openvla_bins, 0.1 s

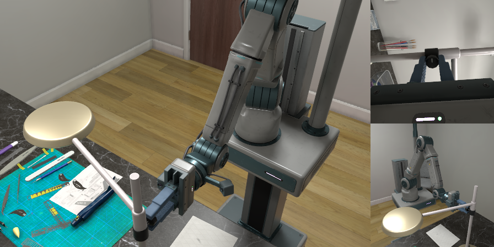R -65 180 682, -55 50 -67, 2 -80 -61, 23. Camera 902, 0 -80 -61

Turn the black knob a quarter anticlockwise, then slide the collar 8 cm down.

128 128 128 128 128 128 0
